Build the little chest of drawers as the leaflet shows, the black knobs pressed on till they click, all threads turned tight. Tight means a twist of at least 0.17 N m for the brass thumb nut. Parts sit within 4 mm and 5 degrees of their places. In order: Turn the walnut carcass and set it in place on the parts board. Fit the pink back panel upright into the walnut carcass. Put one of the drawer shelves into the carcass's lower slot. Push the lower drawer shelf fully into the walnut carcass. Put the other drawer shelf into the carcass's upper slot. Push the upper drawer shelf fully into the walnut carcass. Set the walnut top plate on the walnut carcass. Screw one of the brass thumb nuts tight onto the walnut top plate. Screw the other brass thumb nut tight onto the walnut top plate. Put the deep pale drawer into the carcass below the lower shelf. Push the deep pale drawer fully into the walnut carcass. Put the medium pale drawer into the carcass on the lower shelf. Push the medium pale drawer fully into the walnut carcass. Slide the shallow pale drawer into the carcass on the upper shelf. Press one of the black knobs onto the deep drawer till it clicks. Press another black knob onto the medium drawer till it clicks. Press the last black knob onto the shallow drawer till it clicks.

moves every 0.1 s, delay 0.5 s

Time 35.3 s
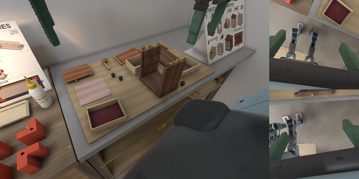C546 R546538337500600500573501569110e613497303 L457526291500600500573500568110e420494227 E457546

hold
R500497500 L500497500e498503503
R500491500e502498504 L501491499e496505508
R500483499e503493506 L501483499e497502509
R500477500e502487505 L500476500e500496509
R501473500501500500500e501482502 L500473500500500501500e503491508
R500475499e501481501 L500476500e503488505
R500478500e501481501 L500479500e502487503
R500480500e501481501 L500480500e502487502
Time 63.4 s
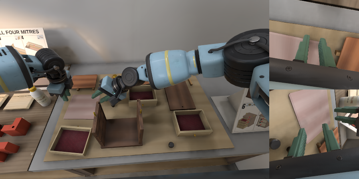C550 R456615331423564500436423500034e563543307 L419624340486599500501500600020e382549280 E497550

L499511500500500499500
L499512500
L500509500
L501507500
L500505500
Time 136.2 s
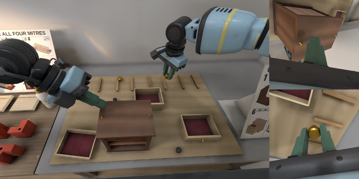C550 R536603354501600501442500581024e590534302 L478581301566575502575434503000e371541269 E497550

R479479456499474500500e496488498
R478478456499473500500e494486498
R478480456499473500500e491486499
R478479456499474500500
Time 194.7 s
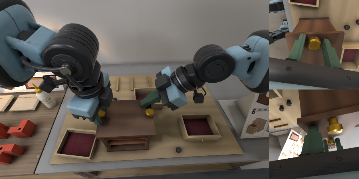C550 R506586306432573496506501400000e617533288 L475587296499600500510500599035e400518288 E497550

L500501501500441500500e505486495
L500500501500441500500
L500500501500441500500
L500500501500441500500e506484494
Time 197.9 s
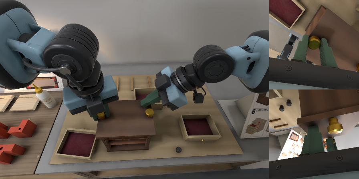C550 R506587306432573497506501400000e617533288 L475587296500600500596500529024e399524289 E497550

L500501500499555500500e499506501
L500501501500534500500
L500501501500512500500
hold
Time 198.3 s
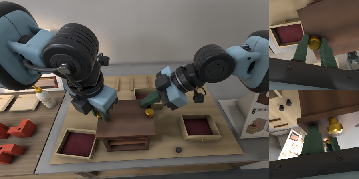C550 R506586306432573497506501400000e617533287 L475587296500600500582500443024e399528290 E497550

hold
L500501500500475500511
L500501501500450500500
L500500501500442500500e502493499
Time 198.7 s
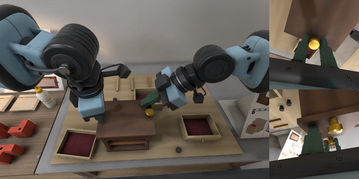C550 R506587306432573496506501400000e617533288 L475587296500600500522500403024e398530290 E497550

L500500501500441500500
L500500501500441500500e501490499
L500500501500441500500
L500500501500440500500e502491498
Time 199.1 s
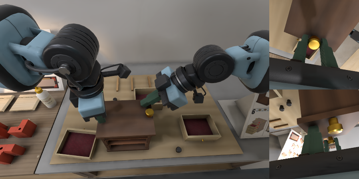C550 R506586306432573497506501400000e617533288 L475587296500600500535500406032e398530290 E497550

L500501501500441500500
L500500502500441500500e502491498
L500500501500441500500
L500501501500441500500e501489497
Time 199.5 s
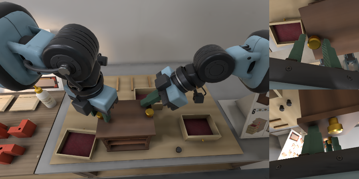C550 R506586306432573497506501400000e617533288 L475587296500600500595500468035e399527290 E497550

L500501501500441500500
L500500501501440500500
L501501501501441500500e503488497
L501500501500441500500
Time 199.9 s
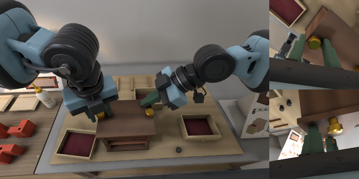C550 R506586306432573497506501400000e617533287 L475587296499600499584501554035e399523289 E497550

L500500501500440500500
L500501501500441500500e503487496
L500501501500441500500
L500500501500441500500
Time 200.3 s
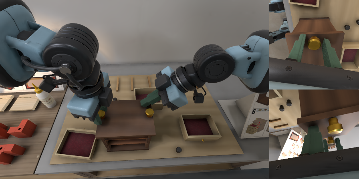C550 R506586306432573497506501400000e617533287 L475587296500600500510500599035e400519288 E497550

L500500501500441500500e505485495
L500500501500441500500
L500500501501441500500
L500501501500440500500
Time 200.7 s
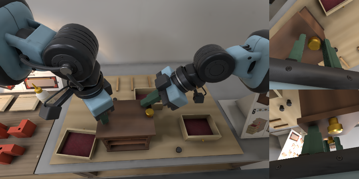C550 R506586306432573497506501400000e617533287 L475587295500600499429500570035e401513286 E497550

L500501501500441500500e508484494
L500501501500441500500
L501500501500449500486
L500500501500491500500
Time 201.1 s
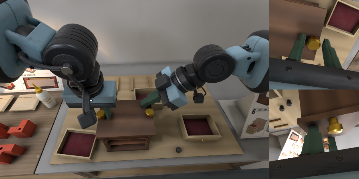C550 R506586306432573497506501400000e617533288 L475587296500600499401500489035e403507284 E497550

L500500501499535500500
L499501501499555501500e493514506
L500501501500559500500
L500501501500560500500
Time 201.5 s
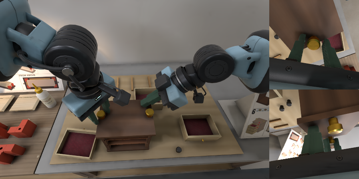C550 R506586306432573497506501400000e617533288 L475587296500600500447500415035e406501282 E497550

L500501501499560500500e494513505
L500501501499559500500
L500501501500559500500
L500501501500559500500e496513504
